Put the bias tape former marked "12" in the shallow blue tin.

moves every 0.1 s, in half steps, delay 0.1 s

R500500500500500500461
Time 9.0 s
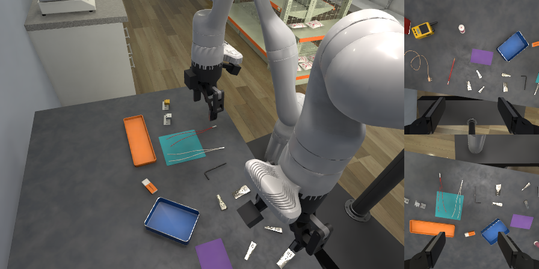C547 R506616383500600500548500412085e548548448 L538610298500600500452500588085e612551284

R503508494500510500500
R508520485500524500500
R514536472500538500500e535478466
R519548462500546500500e540474455
R519554458498548502500e532480456
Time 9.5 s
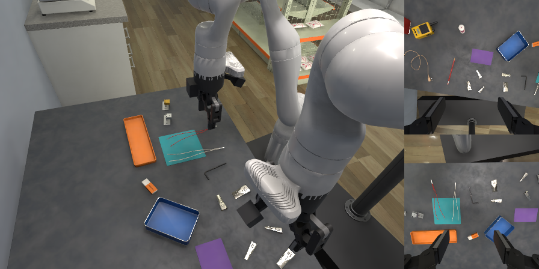C547 R509623377500600501523501403060e554544441 L538609298500600500452500588085e612551284

R519556458498548502500e523484459
R522556456498546502500e515488460
R522554456498544500500e509492461
R519552460498542500500
R517550462498540502500
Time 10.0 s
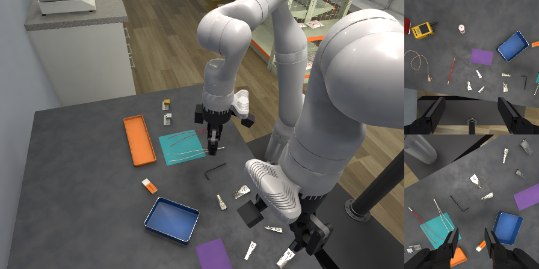C547 R514637367501600501483501401046e556542432 L538610298500600500452500588085e612551284

R517548464498538502500
R516548466498538502500
R516548468498536502500
R516548468498536500500
R514552470498538500500e484506468
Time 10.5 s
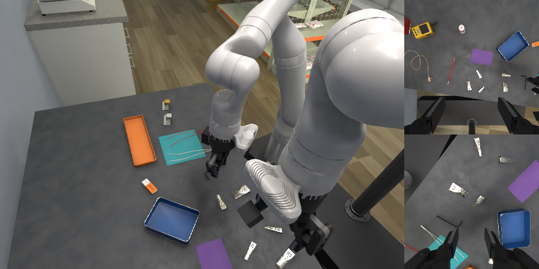C547 R519651358500600501449500414046e552542424 L538609298500600500452500588085e612551284

R514554472500538502500e486506464
R514554472498536502500e484506466
R513556477498538500500
R510556481498542502500
R508556483498542502500
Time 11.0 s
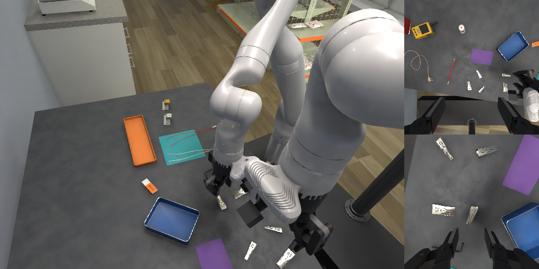C547 R522668350500600500419500442046e545545412 L538609298500600500452500588085e612551284

R505550489500538500500
R503540494500534500500
R502522498498520502500e504500484
R500506500498506502500
hold
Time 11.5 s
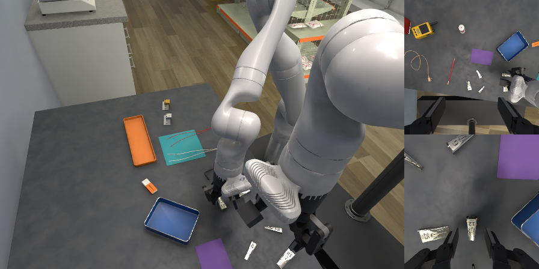C547 R523677348500600500407500463046e542547407 L538610298500600500452500588085e612551284

hold
R499510504
R499520506
R501526508500502500500
R501524504
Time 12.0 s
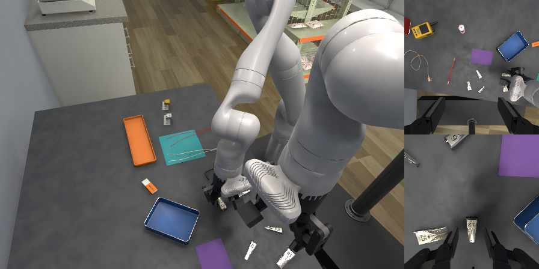C547 R523679349500600500407500463046e541548406 L538610298500600500452500588085e612551284

R500516502
hold
Re494502503
R502500500500500500466
hold
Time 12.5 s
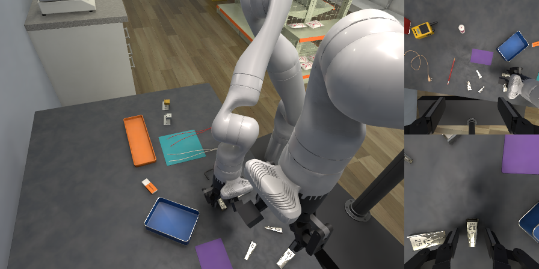C547 R523682350500600500407500464046e539549406 L538610298500600500452500588085e612551284

R500500500
hold
hold
hold
hold
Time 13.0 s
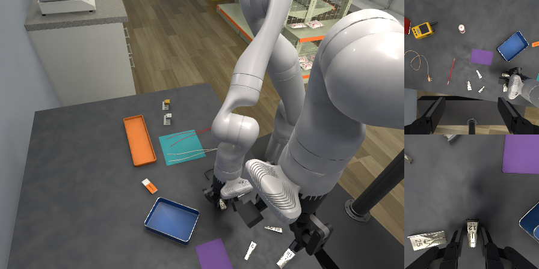C547 R523682350500600500407500464022e539549406 L538610298500600500452500588085e612551284

hold
R500498500
R500486500500500500492
R498470500
R496454498
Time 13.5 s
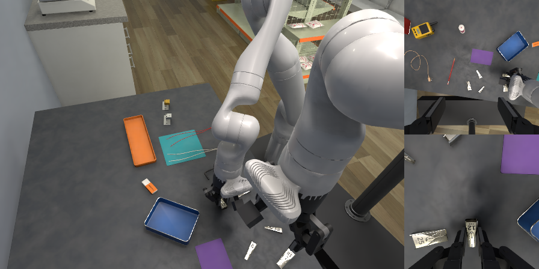C547 R523680350500600500407500464019e539549407 L538610298500600500452500588085e612551284

R492446497
R491452495e519490508
R489468495
R492484497
hold
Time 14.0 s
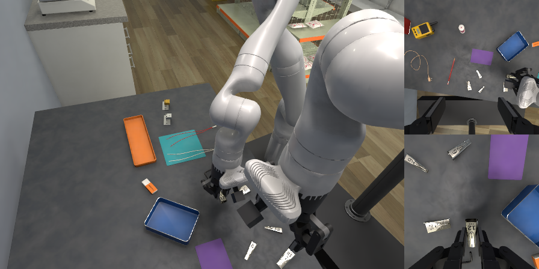C547 R521668349500600499407500464019e545546411 L538610298500600500452500588085e612551284

hold
hold
R485496492
R466492482
R443490471e458522481
R426492462e447530473
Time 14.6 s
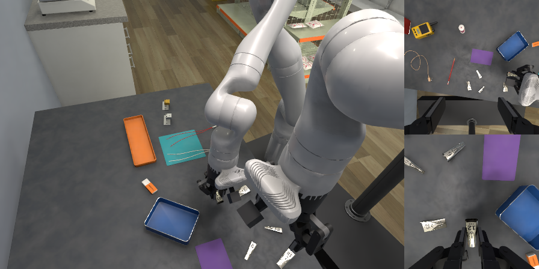C547 R517667347500600499407500464019e542547410 L538610298500600500452500588085e612551284

R415496457e437540470
R411502456e434546465
R413512457e438548462
R422522460e444548463
R445528471e459540471
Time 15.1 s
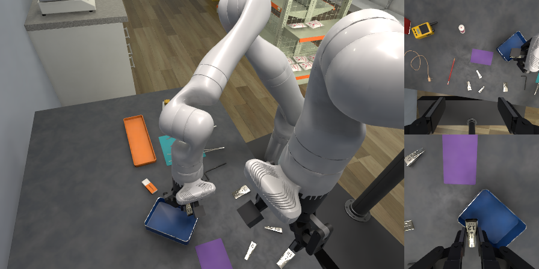C547 R494667336501600500407501464019e525558402 L538609298500600500452500588085e613551284

R466526482
R485516490
hold
hold
hold
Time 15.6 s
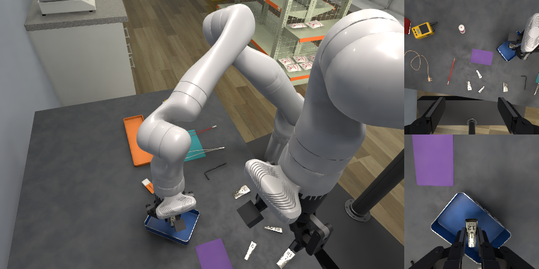C547 R486672331500600500407500464019e519564397 L538610298500600500452500588085e612551284

R500514502
R500528502
R502538502
R502536500
R500528500
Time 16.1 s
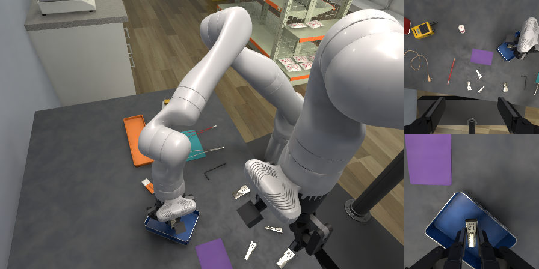C547 R486677331500600500407500464019e517566397 L538610298500600500452500588085e612551284

R500518500500500500517
R500506500
hold
hold
hold
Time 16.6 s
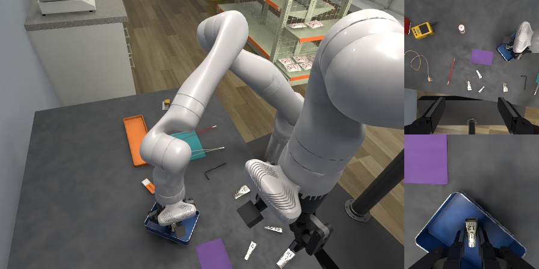C547 R486682331500600500407500464025e515568396 L538610298500600500452500588085e612551284

R500500500
hold
hold
R500480500e512488500
R500456500500500500540
R504424502500500500540
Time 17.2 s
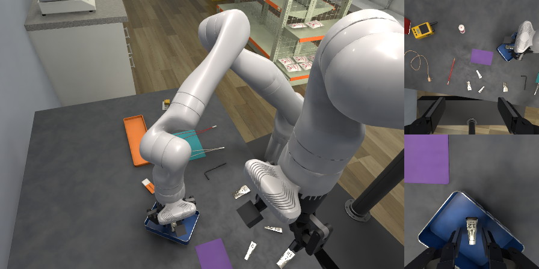C547 R486677331500600500407500464036e517566397 L538610298500600500452500588085e612551284

R513412512500500500540
R525406523500500500540e549454528
R540418531502500498536e557452529
R538442533
R531464528
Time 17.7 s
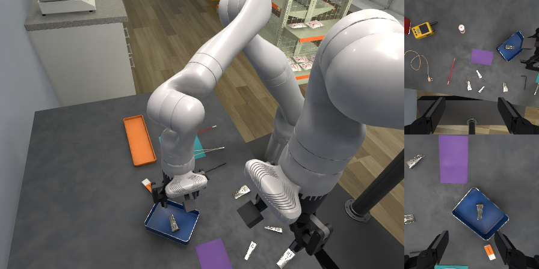C547 R492656337499600500407499464084e527556403 L538609298500600500452500588085e612551284

R516486516500500498500
hold
R500502500
hold
hold
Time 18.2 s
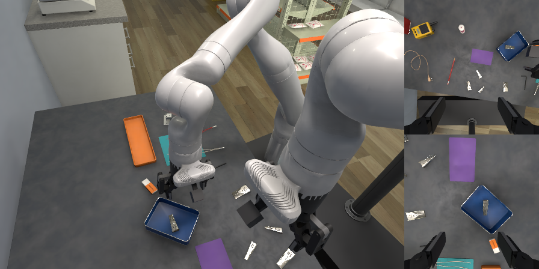C547 R495653340500600500407500464085e532553406 L538610298500600500452500588085e612551284

hold
R500500500
hold
hold
hold
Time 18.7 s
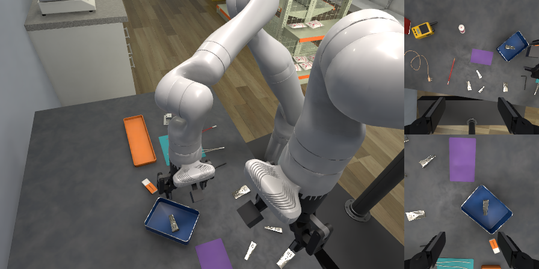C547 R495653340500600500407500464085e532553406 L538610298500600500452500588085e612551284

hold
hold
hold
hold
hold
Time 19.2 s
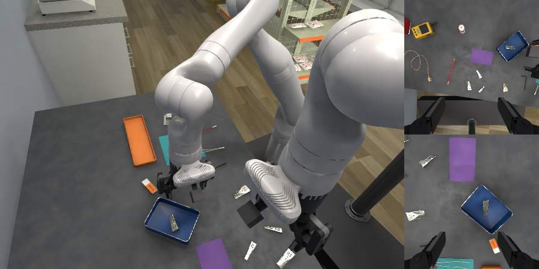C547 R495653339500600500407500464085e532553406 L538610298500600500452500588085e612551284

done
